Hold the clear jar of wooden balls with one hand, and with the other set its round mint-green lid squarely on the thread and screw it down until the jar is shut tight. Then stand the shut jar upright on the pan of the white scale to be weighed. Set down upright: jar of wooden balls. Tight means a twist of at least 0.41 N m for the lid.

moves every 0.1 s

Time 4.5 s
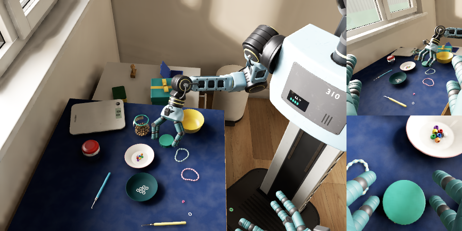C548 R494729427472573438409500540067t519458631i519542631m481542631r481458631e583698479 L550660320438507578577522559112t519566631i519434631m481434631r481566631e651680305

R499501500t500504500i500494500m500494500r500505500
Rt500504500i500496500m500496500
R500500500t500505500i500495500m500495500r500505500
Rt500505500
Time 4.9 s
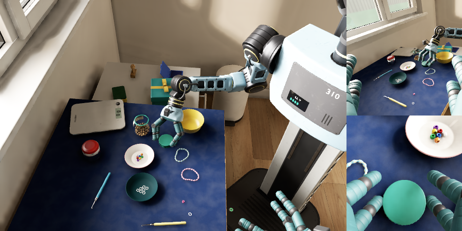C548 R494729427472573438409500540052t519466631i519534631m481535631r481464631e583698479 L550660320438507578577522559112t519566631i519434631m481434631r481566631e651680305

R501498501
R501491501t500502500i500494499m500493499r500507499
R502483499500499500500t500507499i500488498m500485498r500514498
R507475490500497500500t500511497i500482495m500478495r500521495
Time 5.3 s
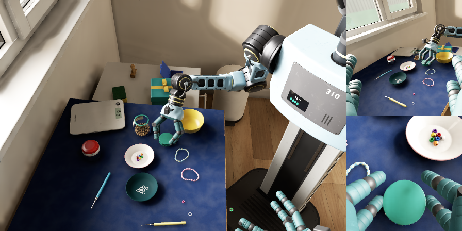C548 R494726426473573438408500540038t519472630i519526630m481534631r481466631e583698479 L550660320438507578577523559112t519566631i519434631m481434631r481566631e651680305

R514472478500495500500t500499501i500503501m500497500r500504500e495502499
R524479461499491500500t500495501m500497500e497504494
R532489448499488500500m500496500r500505500e499505490
R538496439499486500500m500494500e498506488
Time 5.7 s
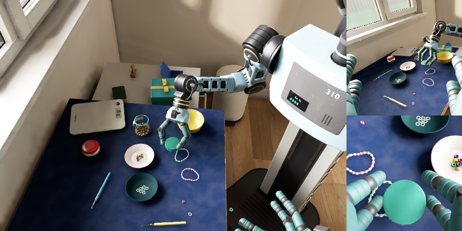C548 R502720413479573435405500531044t519470631i519530631m481535631r481465632e582699478 L550660320438507578577522559112t519566631i519434631m481434631r481566631e651680305

R540499436499485500500i500502500r500507499e496507485
R541500436500485500500m500493499r500507499e494508483
R541501436500485500500m500492499r500508499e491508479
R541501435499485499500r500508499e489509476
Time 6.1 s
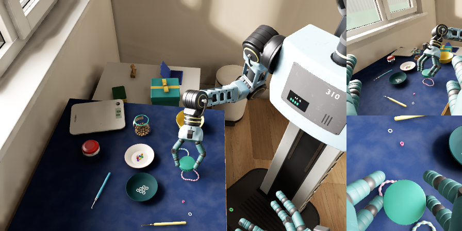C548 R515720391490574433401499515045t519469631i519531631m481535632r481466631e580701473 L550660320438507578577522559112t519566631i519434631m481434631r481566631e651680305

R540501436499485499500m500491499r500509499e488509473
R537503441499486500500m500490499r500510499e488508472
R533506449499487500500m500490498e491507474
R524515464m500489498r500511498
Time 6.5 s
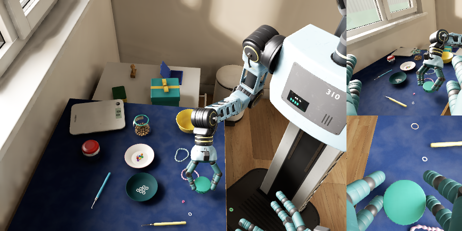C548 R527722372500573432400500499046t519469631i519531631m481534631r481466631e577704464 L550660320438507578577522559112t519566631i519434631m481434631r481566631e651680305

R514522479499495500500
R507523491m500488498r500512498
R503518498
R501511501500499500500m500487498r500513498
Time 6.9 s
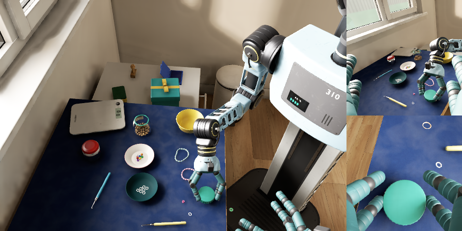C548 R529729368502573432400500497046t519469631i519531631m481534631r481466631e577704463 L550660320438507578577523559112t519566631i519434631m481434631r481566631e651680305

Rm500486498
Rm500486497r500514498
Rm500485497
Rr500515497
Rm500484497
Rt500487500i500513500m500497499r500502499 L499502504498500499500t500488500i500512500m500512500r500488500
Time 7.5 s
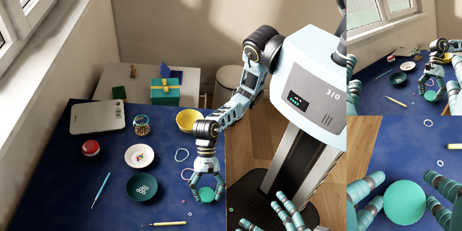C548 R529729368503573432400500496046t519469631i519531631m481534631r481466631e576704463 L550660320438507578577523559112t519566631i519434631m481434631r481566631e651680305

Rt500480500i500520500m500508501r500492501 L497507508495500496500
Rt500482500m500511501r500489501 L494516517489500491500t500489500i500511500m500511500r500489500
Rm500513501r500487501 L490526528482499485500t500499500i500503500m500503500r500497500
R500495500m500512500r500486500 L486536538477499480500t500490501i500516502m500516502r500484502
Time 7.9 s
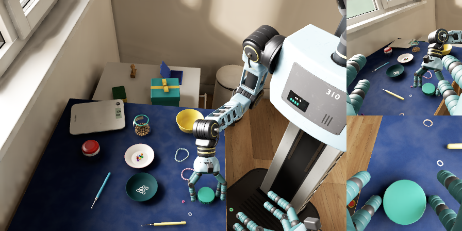C548 R529729368503573432400500496083t519450631i519549631m481543632r481459632e576704463 L548665325439520577579522557092t519554631i519446631m481446631r481554631e651678303

R500486500m500509499r500487499e499501495 L483542544472498476500t500497501i500505501m500505501r500495501
R497472502498501500500m500505499e497501494 L482546547470498475500t500487501i500518501m500518501r500482501
R492458505496502500500r500497499e494501494 L481547548469498474500t500499499i500501499m500501499r500499499
R479452511492506501500r500501500e493501497 L481547549468498474500t500490499i500514499m500514499r500486499
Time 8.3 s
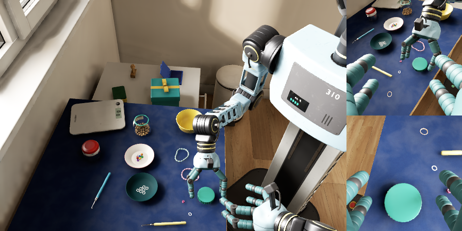C548 R528722369502572431400500497085t519449631i519550631m481551631r481447631e576704462 L542681340450558564584516552070t519545632i519458633m481458633r481542633e642673300

R462452519486510502500e496500502 L480547549468498474500t500507498i500491498m500491498r500509498
R448458529481514503500r500501500e502499507 L480548549467498474500
R441464539479516505500e507497510 L479548549467498474500t500508500i500488499m500488499r500512499
R440472548480518506500e512497511 L480547549468498474500t500503500
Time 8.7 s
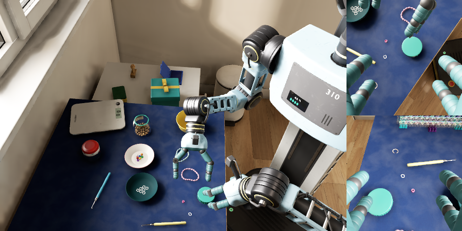C548 R513707376490559420401498511085t519449631i519550631m481551631r481449631e575704463 L535698355472589536587508548082t519550631i519452631m481452631r481548631e618670304

R443479556483520506500e515496511 L481545547469498476500
R447486562485522505500e518496510 L485538540473499479500
R452492567487523505500e521495508 L489529531479499485500
R458497572488523505500e523495506 L494518520486499490500
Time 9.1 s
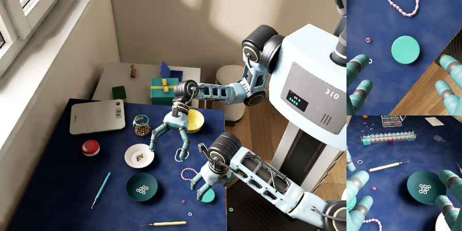C548 R495701396468542415406496533085t519449631i519550631m481551631r481449631e580703467 L530712368496600507588500548085t519551631i519449631m481449631r481551631e595666321

R465502575490523504500e524495504 L498509510
R471506578492523504500e525494502
R477510579493524503500e524494500 L501501501499500500500
R482512579494524503500e523494498
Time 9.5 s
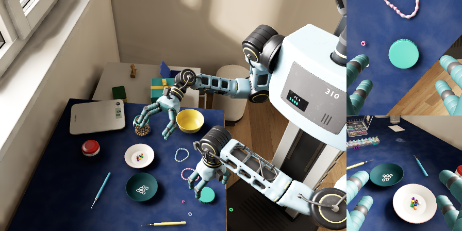C548 R484702421446532422417497556085t519449631i519550631m481551631r481449631e588701468 L529714371500600500587500549085t519551631i519449631m481449631r481551631e591665326

R488515578495523502500e522495496
R493514569496520502500 L501499500
R496512555497516501500
R498508536498511501500
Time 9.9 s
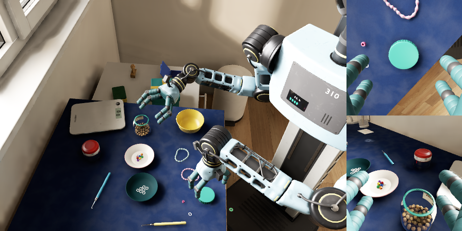C548 R480706444429526434432500573085t519449631i519550631m481551631r481449631e594699467 L529714371500600500587500548085t519551631i519449631m481449631r481551631e591665326

R500505520
hold
R501500503500502500500
hold
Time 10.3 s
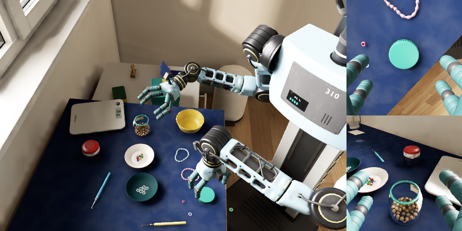C548 R479707449426526438436500577085t519449631i519550631m481551631r481449631e595699467 L529714371500600500587500549085t519551631i519449631m481449631r481551631e591665326

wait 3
R502499499
L502499500
hold
hold
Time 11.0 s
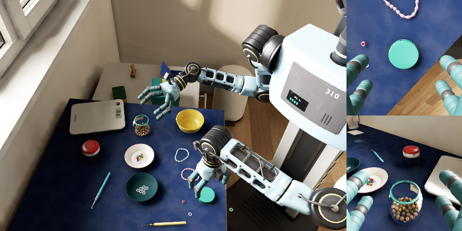C548 R480707449426526438436500577085t519449631i519550631m481551631r481449631e595699467 L529714371500600500587500548085t519551631i519449631m481449631r481551631e591665326

L502500500
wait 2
R498507497t500505500i500496500m500496500r500505500 L501506500t500488500i500511500m500511500r500489500
R494517494500501500500 L501514500
R489530490500502500500i500496500m500495500 L500526499t500488500i500511500m500511500r500489500
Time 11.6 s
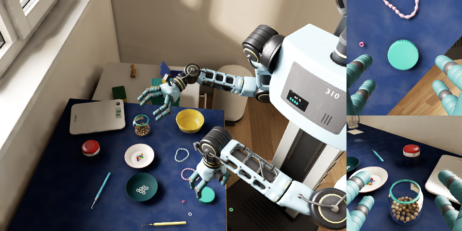C548 R479710449425526439436500577080t519453631i519548631m481549631r481452631e594699466 L530716371500600500587500549071t519543631i519456631m481456631r481544631e592666326

R486538488500503500500t500503500i500494500m500494500r500505500 L500534499t500498500i500504500m500504500r500496500
R486539488t500501500i500499500m500499500r500501500 L500535499t500490499i500516498m500516498r500484498
R488534490501502500500m500499500e487507486 L501530499t500496500i500505500m500505500r500495500
R491527492t500499500m500501500 L501523499t500487498i500517497m500517497r500483497
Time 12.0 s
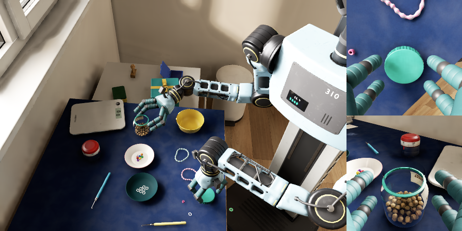C548 R474722445424525440438500579075t519455631i519545631m481546631r481455631e590702462 L529727371501600500587499549050t519534631i519467631m481467631r481533631e593670329

R494521494 L502518500t500503500i500496500m500496500r500504500
R497513496 L502511500
Lt500508501i500491501m500491501r500509501
hold
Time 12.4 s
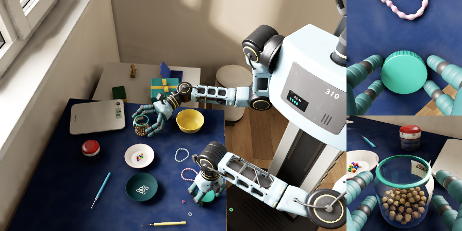C548 R472728443424526441439500579076t519454631i519546631m481546631r481454631e588703460 L529732371500600500587500548055t519536631i519465631m481465631r481535631e593671329

Lt500501500i500498500m500498500r500502500
Li500499500
hold
Rt500505500i500495500m500496500r500505500 Lt500495500i500505500m500505500r500495500
hold
Rt500505500m500495500 Lt500495500i500505500m500505500r500495500
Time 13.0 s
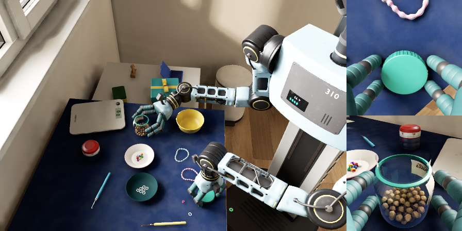C548 R472728443424526441439500579070t519457631i519543631m481544631r481457631e588703460 L529732370500600500587500548052t519534631i519465631m481466631r481534631e594671329

Rt500505500i500495500m500495500r500505500 Lt500495500i500505500m500505500r500495500
Rt500505500i500495500m500495500r500505500 L501500500t500495500i500505500m500505500r500495500
Rt500505500i500495500m500495500r500505500 Lt500495500i500505500m500505500r500495500
Rt500501500i500499500m500499500r500501500 Lt500501500i500505500m500499500r500495500
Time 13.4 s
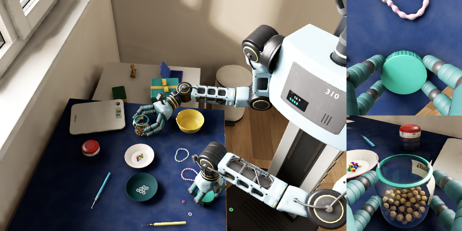C548 R472728443424526441439500579063t519461631i519540631m481540631r481461631e588703460 L529732370500600500587500549044t519530631i519469631m481469631r481530631e594671329

Rt500505499i500491499m500492499r500508499 Lt500501500i500499500m500499500r500499500
Rt500510499i500483498m500484498r500516498 L501500500t500495499i500508499m500508499r500493499
Rt500514498i500477497m500478497r500522497 Lt500489498i500515497m500516497r500485497
Rt500515498i500477496m500477496r500522496 Lt500485496i500522494m500522494r500479494
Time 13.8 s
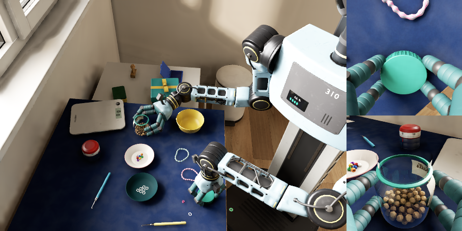C548 R472728443424526441439500579061t519462631i519539631m481538631r481462631e588703460 L529732371500600500587500549042t519529631i519470631m481470631r481528631e594671329

Rt500515498r500522496
hold
Rt500515498i500477496r500522496 Lt500488497
hold
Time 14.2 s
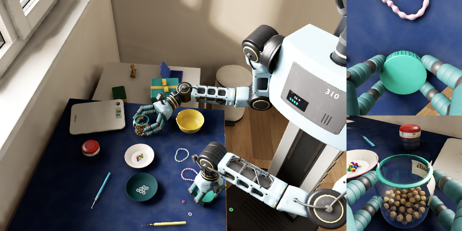C548 R472728443424526441439500579060t519463631i519539631m481538631r481462631e588703460 L529732371500600500587500549040t519528630i519471631m481471631r481527631e594671329

hold
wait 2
R501494500 L501496500
R501485500 L501488500
R505473494500499500500 L501474500
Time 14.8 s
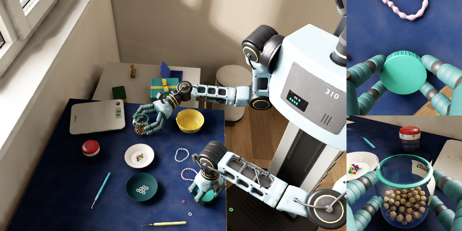C548 R472725443424526441439500579060t519463631i519539631m481538631r481462631e588703460 L529730371500600500587500549040t519528630i519471631m481471631r481527631e593671329

R513463485500497500500 L501459500
R525461472500494501500e521492507 L501447501500497500500
R536465458500490501500e528487515 L499438503500492500500
R545473447499488501500e531483519 L496436507500480500500
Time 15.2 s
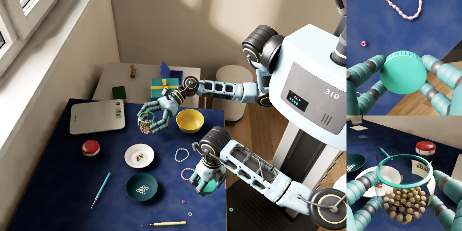C548 R480714433428527436434499575060t519463631i519539631m481538631r481462631e595700463 L529713371500600500585500553040t519528630i519471631m481471631r481527631e592666327

R550480441499486500500e529481524 L492437513500465500500e481467508
R552488438499485500500e525481522 L488445518500452500500e478459511
R553495437499484500500e519482523 L486457520500444500500e479456514
R553503437499484500500e516486514 L485473520500442500500e483468519
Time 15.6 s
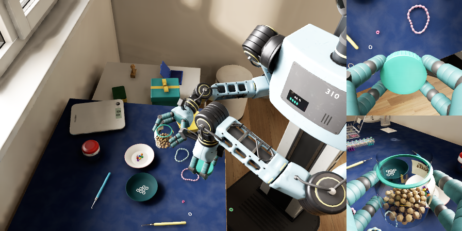C548 R496710413439526426423499563060t519463631i519539631m481538631r481462631e604694470 L524696377500600500545500589040t519528630i519471631m481471631r481527631e585654330

R553510437499485500500e509489516 L486489520500442500500e487484523
R551517439499485500500e504493511 L487502519500448500500e490497523
R549522442500486500500e496497513 L490512515500456500500
R543523451500487500500e489500516 L493517511500469501500
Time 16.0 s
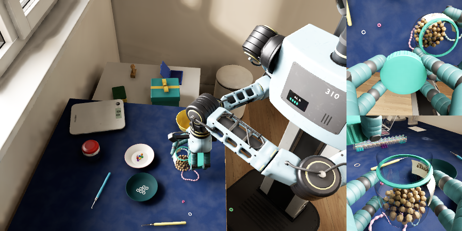C548 R512716392451526417414500551060t519463631i519539631m481538631r481462631e607691473 L520696383501600500489500599040t519528630i519471631m481471631r481527631e581651338

R534519462500490500500e483501519 L497520506500482501500
R523514476500493500500e484502516 L499516503
R513508488e488501510 L501510501
R506504495
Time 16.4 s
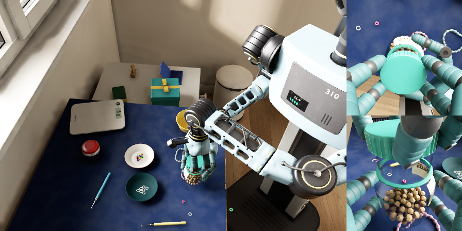C548 R519720384457526414411500545060t519463631i519539631m481538631r481462631e603691478 L519701384500600500478500598040t519528630i519471631m481471631r481527631e581653340

hold
R502499499500499500500
R501499500 L501499500
R501499500
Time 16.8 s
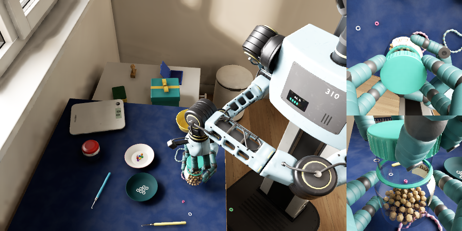C548 R520720384458526413410500544060t519463631i519539631m481538631r481462631e602691479 L519702384500600500478500598040t519528630i519471631m481471631r481527631e581654340

hold
hold
hold
L501502499
L502505499
